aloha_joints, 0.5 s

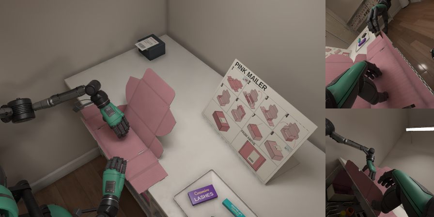R joints -10 34 6 123 108 -37 -72, 460 -156 860, 53 58 -62, 40 48 78, 51, tips 15 14 124, 21 79 125, 4 80 125, -12 81 121, -27 83 109. L joints 57 18 -37 80 67 -81 -53, 571 30 818, 11 -1 -99, -5 100 -1, 51, tips 15 -14 125, 21 -79 126, 4 -80 125, -12 -80 121, -28 -82 110. Torso joints 191. Base. Camera 287 -713 1820, 39 54 -75, 79 -61 -2
[1.000, 0.314, -0.654, 1.399, 1.164, -1.418, -0.929, 0.53, 0.015, -0.014, 0.125, 0.021, -0.079, 0.126, 0.004, -0.080, 0.125, -0.012, -0.080, 0.121, -0.028, -0.082, 0.110, -0.171, 0.590, 0.109, 2.140, 1.887, -0.647, -1.260, 0.53, 0.015, 0.014, 0.124, 0.021, 0.079, 0.125, 0.004, 0.080, 0.125, -0.012, 0.081, 0.121, -0.027, 0.083, 0.109, 0.191, 0.000, 0.000, 0.000]

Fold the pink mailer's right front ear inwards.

[0.985, 0.309, -0.661, 1.369, 1.162, -1.401, -0.955, 0.52, 0.016, -0.016, 0.125, 0.022, -0.083, 0.126, 0.004, -0.080, 0.125, -0.012, -0.081, 0.121, -0.028, -0.082, 0.109, 0.241, 0.608, -0.062, 1.822, 1.991, -0.915, -1.284, 0.53, 0.015, 0.014, 0.124, 0.021, 0.079, 0.125, 0.004, 0.081, 0.125, -0.012, 0.081, 0.121, -0.027, 0.083, 0.109, 0.190, 0.000, 0.000, 0.000]
